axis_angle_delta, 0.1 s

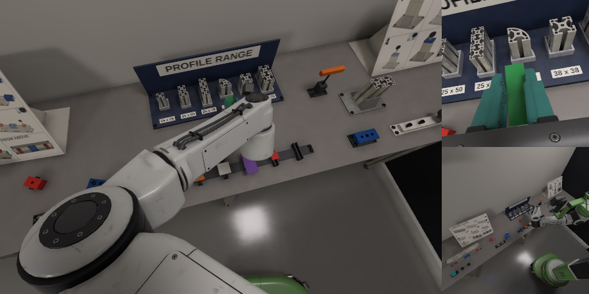R 850 144 115, 80 17 -57, 21 -98 0, 24. Base. Camera 498 193 653, 36 -1 -93, -4 -100 0

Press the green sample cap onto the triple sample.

position: 3.0 5.0 0.1; rotation: -0.62 0.57 -0.54 0.2; gripper: 1.3
base: 0.0 0.0 0.0
